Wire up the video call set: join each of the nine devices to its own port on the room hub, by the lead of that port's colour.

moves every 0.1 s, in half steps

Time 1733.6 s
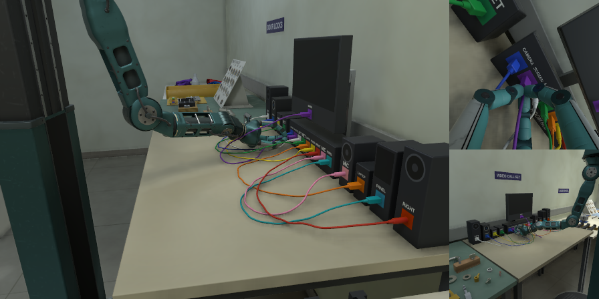C517 R550578527597517514521451415001t500491651i507504651m491505651e443542471

Ri495497498
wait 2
Rt500501499i497498498m504498498
Rt500496500i503502499m498501499
Rt500489501i510506501m492505501
Rt500488502i512507502m490506502
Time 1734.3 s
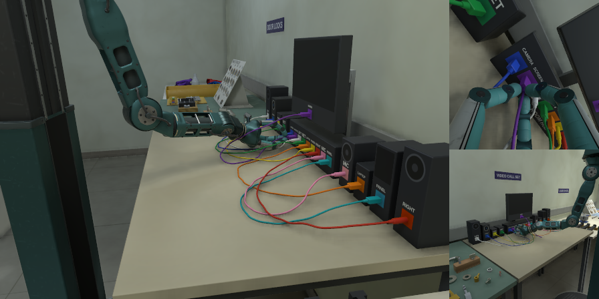C517 R551578527597517514521451415013t500484652i512507651m487508652e443542471

Rt500490502
Rt500493501m494503501
Rm495503500
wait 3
Rt500500499
hold
Rt500501500
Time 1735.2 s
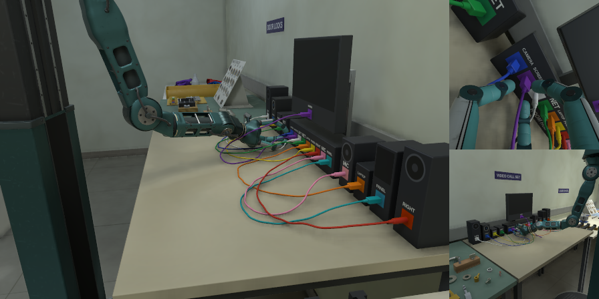C517 R550578527597517514521451415029t500477652i519511653m480512652e443542471

hold
Rt500501501m499501501
R497496499t500493500i507504500m492505501
R495486498t500487500i510506500m488507501
R488474499t500487500i508505500m487507500
R480462496t500491500m490506500
R469452500499496503500m494504499
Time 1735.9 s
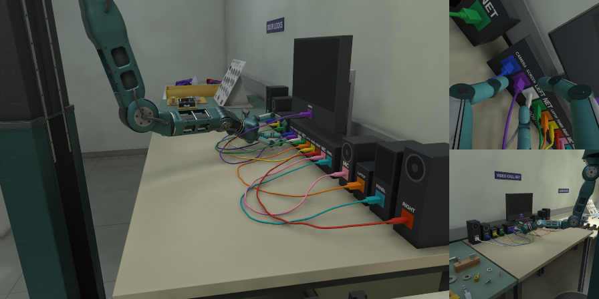C517 R549574527597518514521451415052t500465653i527516653m469518653e440543470

R455444509499490507500t500499500m501500500
R445440519497486513500t500504500m505497500
R437438525496482515500t500505500
R435436526495480516500m504498500
R437438525495480516500
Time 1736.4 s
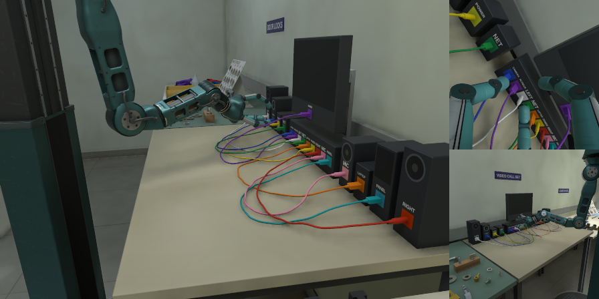C517 R533556531592529526537452421050t500466652i528516653m471517653e433544466

R443444524496484515500
R451454523496486513500
R462462517496488511500
R472472512497490508500
R482484509500494504500
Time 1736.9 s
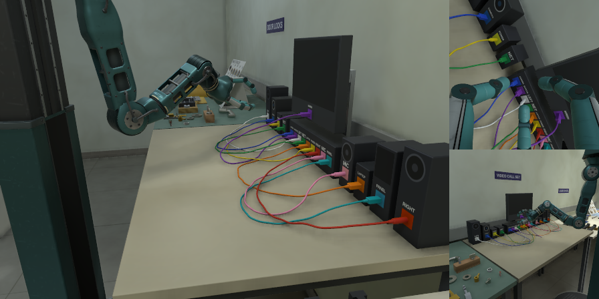C517 R521545536585540535552454428049t500467652i528516653m472516653e434544467

hold
R498500501
R500502500
hold
hold
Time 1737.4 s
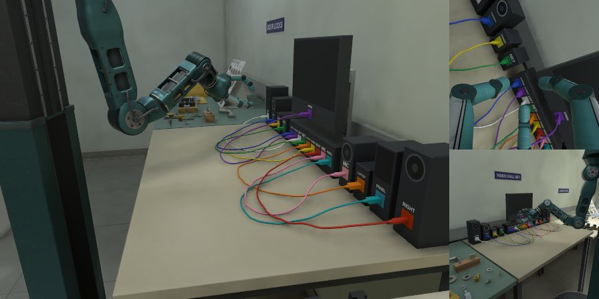C517 R520544537584540536553455428049t500467652i528516653m472516653e434544468

hold
hold
hold
hold
hold
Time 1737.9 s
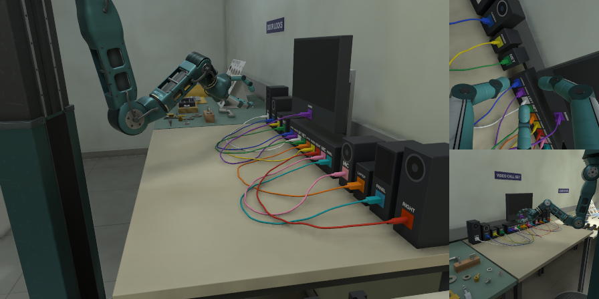C517 R520544537584540536553455428049t500467652i528516653m472516653e434544468

done
